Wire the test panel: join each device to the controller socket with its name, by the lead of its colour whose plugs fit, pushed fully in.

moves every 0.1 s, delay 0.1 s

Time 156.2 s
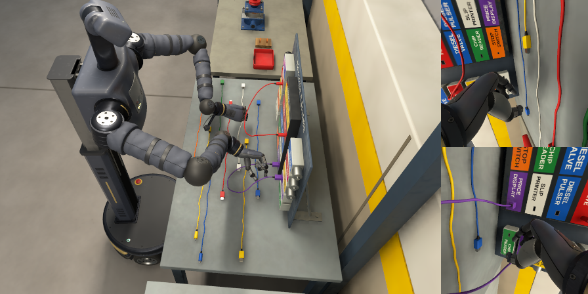C552 R543788441532557424592500539016t515525624i516569626m507544574r490541565l479539559e484718400 L529798543539557572413499549016t515475624i515431625m507457574r490460566l479461560e473731589

R502514498500518500500 L533501539500481500500e501499499
R502514497500518500500 L534501539499482500500e503499496
R501514496500518500500e505510524 L533500538499482499500e505500493
R501512497500516499500e504508522 L529500535500484499500e506501491
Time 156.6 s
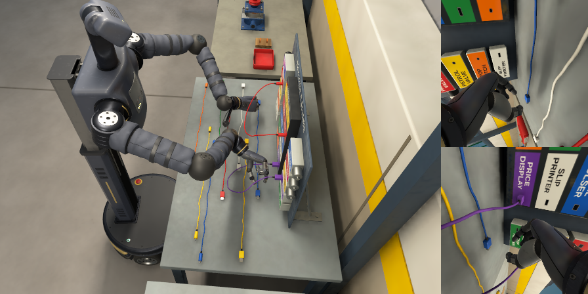C552 R542794440510557419599500513016t515525624i516569626m507544574r490541565l479539559e486726409 L542799560518558580403499523016t515475624i515431625m507457574r490460566l479461560e473730588

R501509498500513499500 L525500529500487499500
R501507498500509500500 L517500521500491500500
R501504498500506500500 L510500512500494500500
R500502499500503500500 L505500506
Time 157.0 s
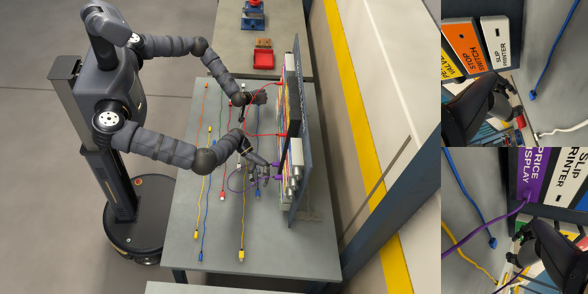C552 R543798439496557418600500495016t515525624i516569626m507544574r490541565l479539559e487729417 L551799572504558582400499505016t515475624i515431625m507457574r490460566l479461560e475731585

L502500502500499500500
R500500500
hold
hold
R500504499 L500504500500501499500
